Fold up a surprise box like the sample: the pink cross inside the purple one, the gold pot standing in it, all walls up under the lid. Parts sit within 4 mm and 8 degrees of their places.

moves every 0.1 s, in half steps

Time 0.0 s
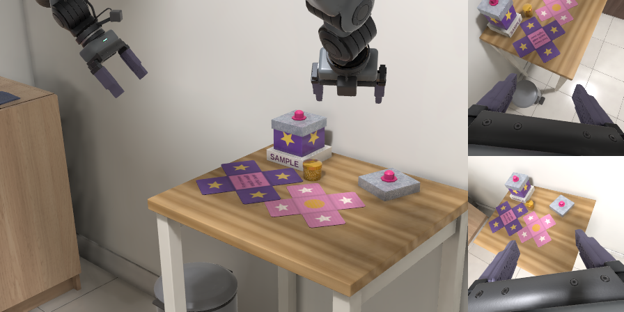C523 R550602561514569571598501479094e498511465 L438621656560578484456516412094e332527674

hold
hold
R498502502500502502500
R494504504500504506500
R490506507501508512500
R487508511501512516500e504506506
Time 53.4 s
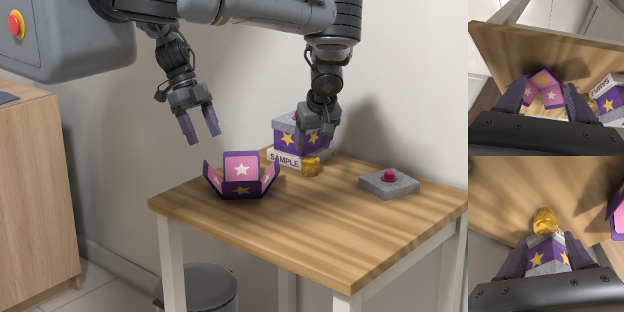C523 R543663653488591540404500471060e541567559 L479656654533588467572500569064e392562694

R500508500500484500500
R500502500500494500500
hold
hold
R498520506
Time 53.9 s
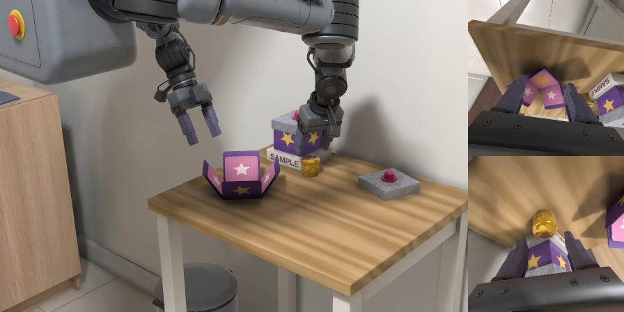C523 R543664653485591539407500463060e541567560 L480656654533588467572500569064e392562694

R495540510500502500500
R494546508
R496540502
R500530500
R502518500
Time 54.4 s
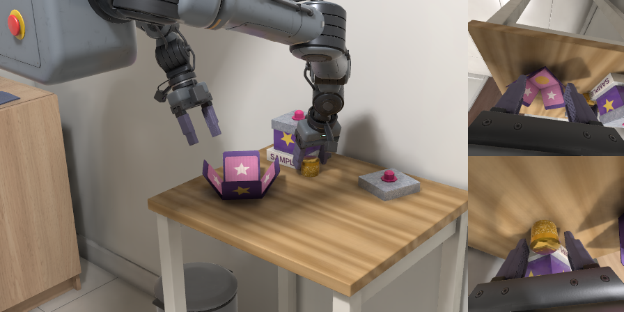C523 R542675655485591539407500464060e535573564 L480656654533588467572500569064e392562694

R502508500
hold
hold
R500500500500500500495
hold
hold
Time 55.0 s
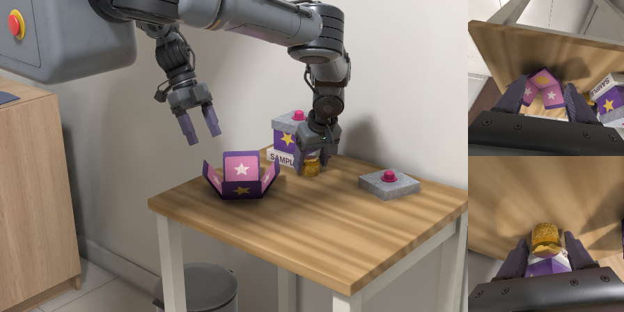C523 R542676655485591539407500464057e535574565 L480656654533588467572500569064e392562694

R498500500500500500495
hold
R500500500500500500495
hold
R500500500500500500495
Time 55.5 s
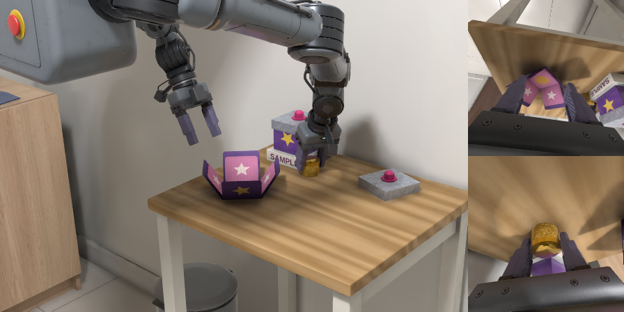C523 R542676655485591539407500464047e535574565 L480656654533588467572500569064e392562694

hold
R500500500500500500495
R500496500
R500490500
R502480500
R502472500e514478497
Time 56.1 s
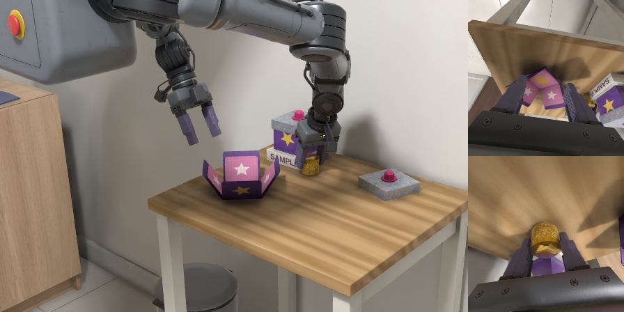C523 R542674655485591540407500464046e536573564 L479656654533588466572500569064e392562694

R500468500
R500468500
R500476500
R500488500
hold
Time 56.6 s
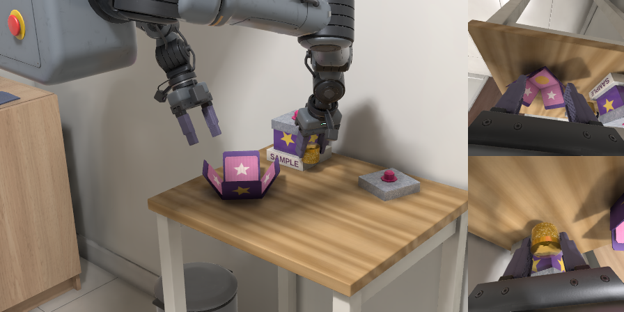C523 R542667654485591539407500464046e539568562 L480656654533588466572500569064e392562694

hold
hold
R500476500
R500448500
R504422500
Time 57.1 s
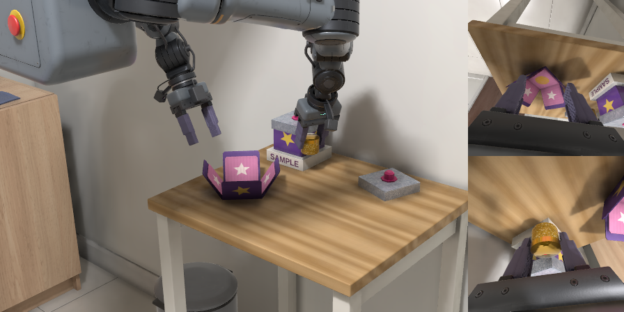C523 R542659654485591540407501464046e541565560 L480656654533588467572500569064e392562694

R500410500
R494404498e521442481
R486408493500498502500
R465422482500496502500
R442442469498494500500
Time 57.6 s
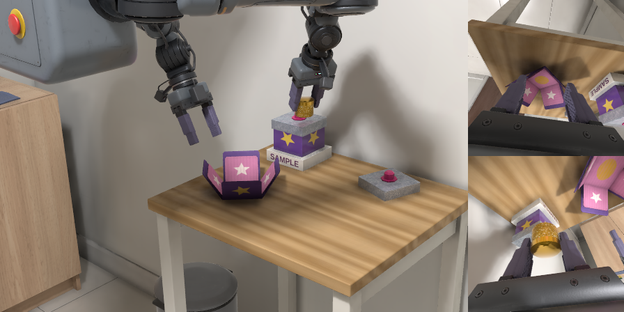C523 R536635652484591539407500463046e547552554 L480656654533588466572500569064e392562694

R426466460498494500500
R418486457500496500500e512496471
R412496457500496502500e510500472
R412502455500494502500e507502480
R416512455500494500500
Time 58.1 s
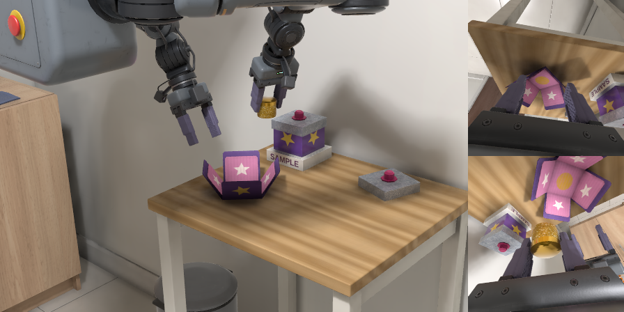C523 R513632640483591538409500458046e550550546 L479656654533588466572500569064e392562694

R422522460500496500500
R436548468500496502500
R453574477500494502500
R477588489500494500500e490546507
R492594496500496500500e488546507
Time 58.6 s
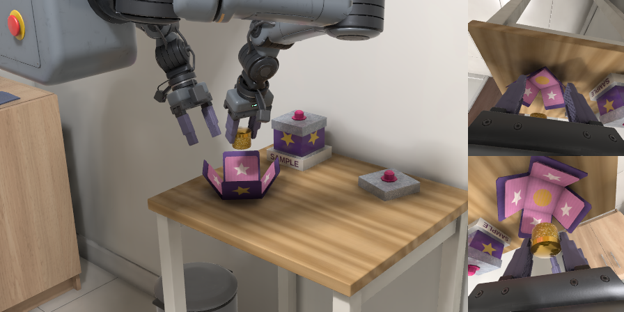C523 R500650633480591537411500454046e549560546 L479656654533588466572500569064e392562694

R498596498500496500500e483550509
R500594500500496500500e481550509
R502580500e484542507
R500562500502498500500
R500542498
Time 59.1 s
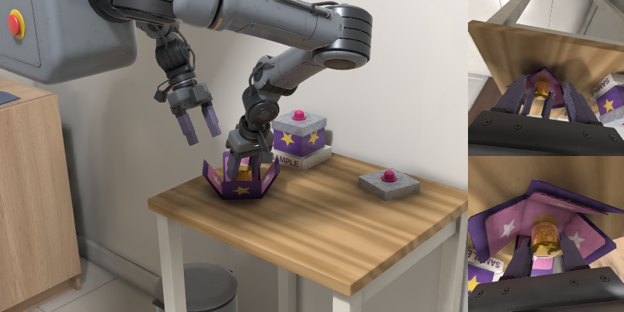C523 R500672633479590537413500451046e544572548 L480656654533588467572500569064e392562694

R500524498
R502510500
hold
hold
hold
R496502500
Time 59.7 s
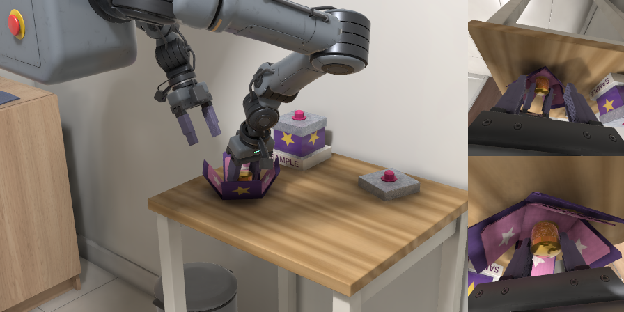C523 R500674633479590537413500452046e543574548 L480656654533588467572500569064e392562694

R496504500
R496504500
R498504500500500498516
hold
hold
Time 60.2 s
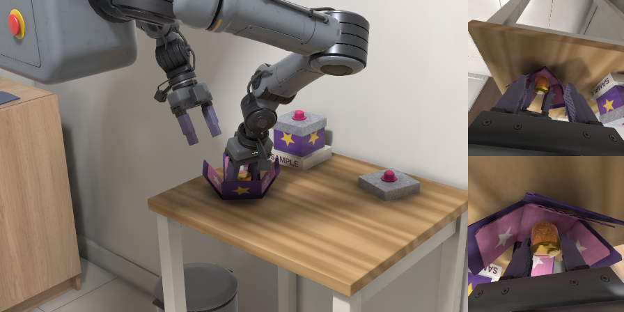C523 R499675633480591537413501451046e543575549 L480656654533588467572500569064e392562694

hold
hold
hold
R500496500
R502480498
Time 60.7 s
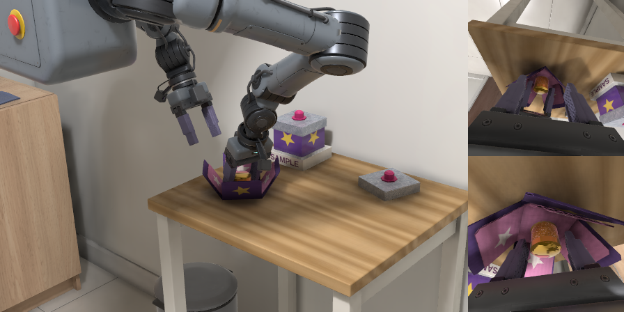C523 R499674633480591537413500451062e543575549 L479656654533588467572500569064e392562694

R504462496
R504446494
R504436494498502500468e519460491
R508440496498510500500e517462491
R518446499498516500500e513470489
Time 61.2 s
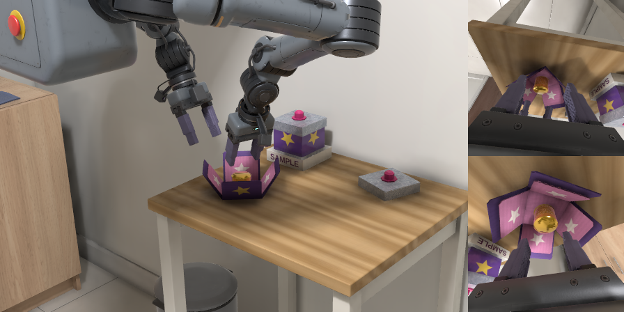C523 R501659632482591538410500456048e547567546 L480656654533588466572500569064e392562694

R550462497498520500500e513476479
R582478497498522500500e514480471
R596490495498522500500e512484471
R600496498498522500500
R598500497498522500500
